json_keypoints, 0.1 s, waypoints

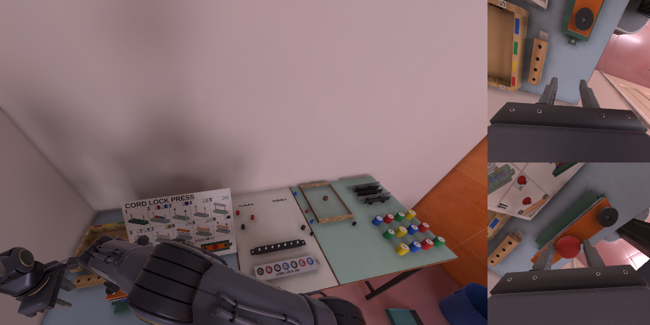R 308 304 129, 0 0 -100, -58 -81 0, 52. L 298 487 156, 0 0 -100, -97 -24 0, 40. Base. Camera 56 -12 812, 76 -14 -64, -18 -98 0
{"right": {"points": [308.5, 304.3, 249.5, 329.2, 333.6, 129.4, 287.3, 274.9, 129.5]}, "left": {"points": [298.1, 487.0, 276.2, 268.9, 480.1, 156.2, 327.3, 494.6, 156.3]}, "base": [0.0, 0.0, 0.000]}

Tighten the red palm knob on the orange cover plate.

{"right": {"points": [308.5, 304.4, 264.5, 328.9, 333.8, 144.4, 287.5, 274.7, 144.6]}, "left": {"points": [290.1, 499.2, 296.2, 260.8, 492.1, 176.3, 319.3, 505.9, 176.2]}, "base": [0.0, 0.1, 0.000]}
